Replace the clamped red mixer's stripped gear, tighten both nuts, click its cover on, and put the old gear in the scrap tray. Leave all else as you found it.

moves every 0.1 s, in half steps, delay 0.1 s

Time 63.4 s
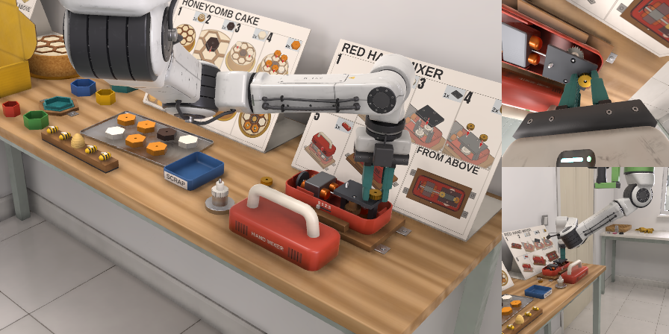C529 R564659525500600499600500500024e479609529

R500498503501396502510
R500498503501434502508
hold
R500498500500496500500
R500500497
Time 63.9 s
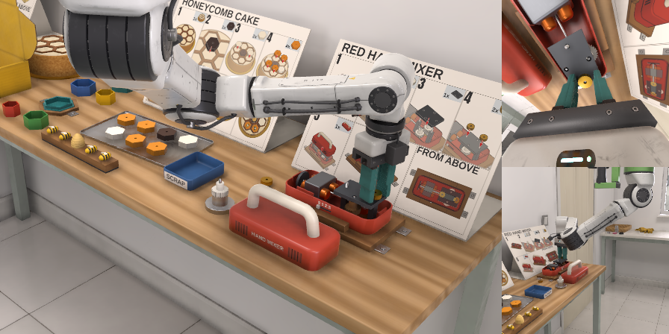C529 R564659526500600500582500557032e479611528

hold
hold
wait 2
R500500500500546500500
R500500500500592500500
R498498501500610500500
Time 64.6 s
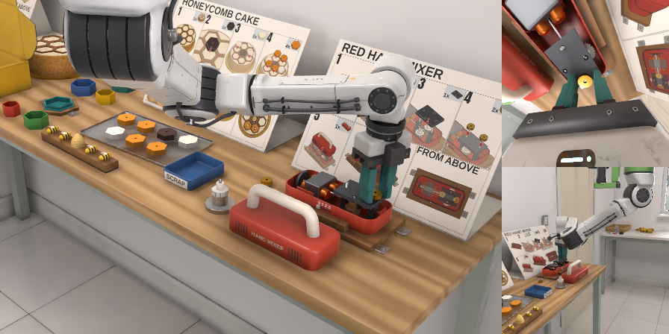C529 R564659526500600500596500528032e479607530

R500498500500610500500
R500498500500610500500
R500498500500610500500
R500498500499610498500
R499500498499612498500
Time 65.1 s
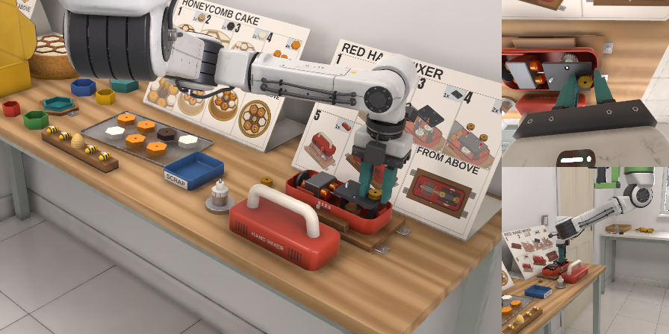C529 R564659526500600500574500433032e479596536

R499500498500612500500
R500498500500610500500
R500498500500610500500
R500498500500610500500
R502498499500612500500e506470508
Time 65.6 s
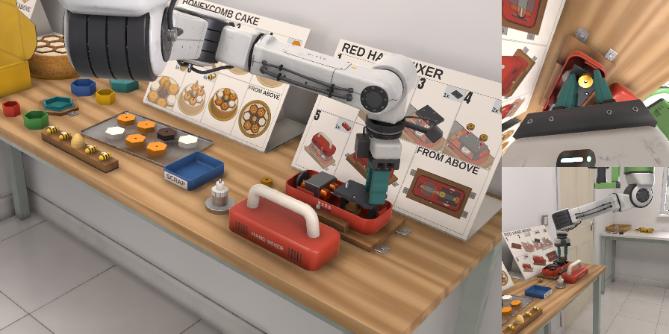C529 R564659526500600500482500402032e480586540

R499500498500612500500
R499500498499610498500
R500498500500610500500
R500498500500610500500e508476504
R500498500500610500500
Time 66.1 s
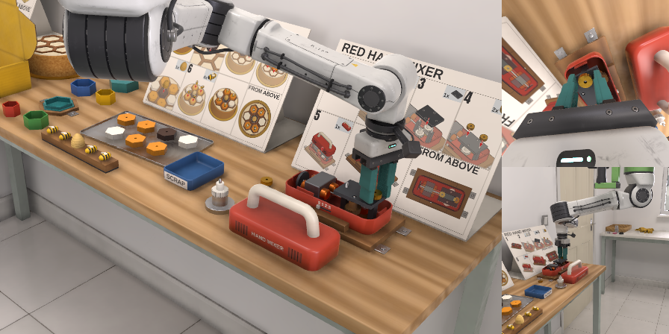C529 R564659526500600500407500464032e482578541

R500500500500610500500
R500500500500612500500
R500498500500612500500
R500498500500610500500
R500498500500610500500e506484501
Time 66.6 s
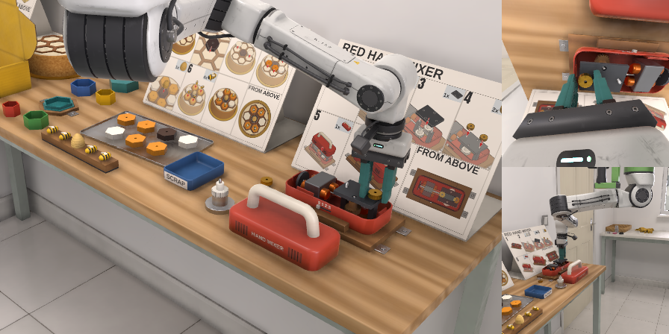C529 R564659526500600500421500561032e485571542

R500500500500610500500
R500500500500612500500
R500498500500604500500
R500498500500566500500
hold
